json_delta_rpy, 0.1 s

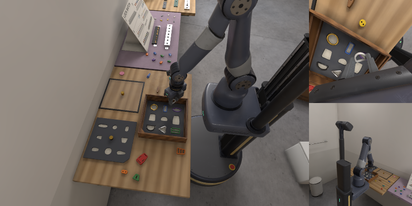R 337 35 83, 0 0 -100, -70 -72 0, 33. Base. Camera 382 596 871, 6 -56 -83, -99 -12 1

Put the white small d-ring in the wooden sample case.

{"arm": {"position": {"x": 7.9, "y": 14.3, "z": 0.1}, "rotation": {"roll": 0.1, "pitch": 0.4, "yaw": -8.6}, "grip": 0.25}}
